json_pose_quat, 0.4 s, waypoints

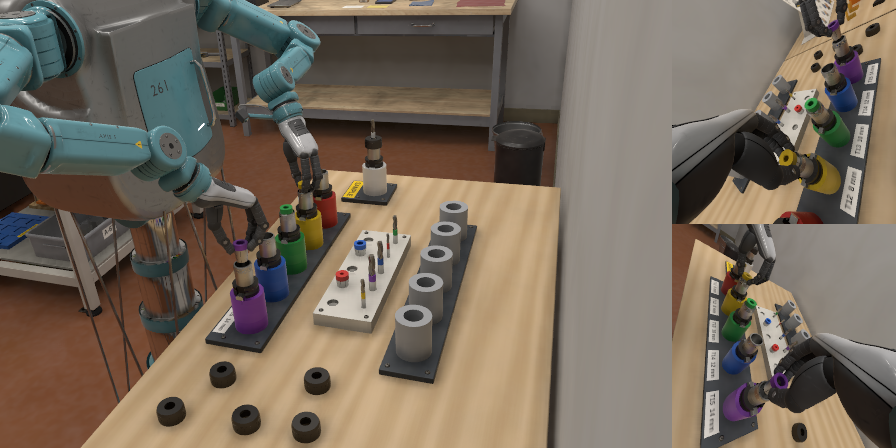R 323 -194 180, 1 0 -100, 71 71 1, 18, tips 15 31 124, 24 65 125, 7 64 125. L 322 106 156, 0 0 -100, -82 57 0, 18, tips 15 -30 124, 24 -62 125, 7 -63 125. Base. Camera 805 -1008 702, -31 83 -47, 95 32 -6
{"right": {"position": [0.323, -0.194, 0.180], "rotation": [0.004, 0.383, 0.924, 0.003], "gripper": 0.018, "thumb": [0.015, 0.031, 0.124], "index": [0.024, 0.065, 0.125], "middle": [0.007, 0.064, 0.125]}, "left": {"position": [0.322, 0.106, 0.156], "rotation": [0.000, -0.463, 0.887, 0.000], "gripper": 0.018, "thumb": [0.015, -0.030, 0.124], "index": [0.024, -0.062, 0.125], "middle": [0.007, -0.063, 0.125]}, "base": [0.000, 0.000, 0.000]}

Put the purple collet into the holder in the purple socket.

{"right": {"position": [0.322, -0.196, 0.174], "gripper": 0.003, "thumb": [0.016, 0.040, 0.121], "index": [0.023, 0.060, 0.124], "middle": [0.006, 0.059, 0.123]}, "left": {"gripper": 0.003, "thumb": [0.015, -0.033, 0.124], "index": [0.024, -0.060, 0.125], "middle": [0.007, -0.061, 0.124]}}
